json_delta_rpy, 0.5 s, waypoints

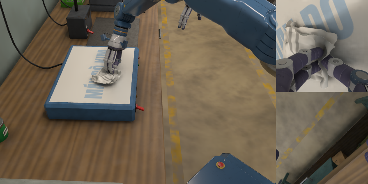R 659 -225 942, 0 0 -100, 0 100 0, 126, tips 0 -75 146, 12 74 147, -12 74 147. L 649 310 900, -12 46 -88, 24 -85 -47, 0, tips 0 7 147, 12 -6 147, -12 -6 148. Camera -88 850 1549, 55 -52 -65, -68 -73 1

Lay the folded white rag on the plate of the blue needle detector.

{"right": {"position": {"x": 0.1, "y": -0.1, "z": 0.2}, "rotation": {"roll": 0.0, "pitch": -0.1, "yaw": 0.0}}, "left": {"position": {"x": 3.2, "y": -8.0, "z": 20.2}, "rotation": {"roll": -2.6, "pitch": -0.9, "yaw": -0.5}, "grip": 0.17, "thumb": {"thumb_x": 0.0, "thumb_y": 11.9, "thumb_z": -1.0}, "index": {"index_x": 0.0, "index_y": -11.2, "index_z": -0.9}, "middle": {"middle_x": 0.0, "middle_y": -11.2, "middle_z": -1.2}}}
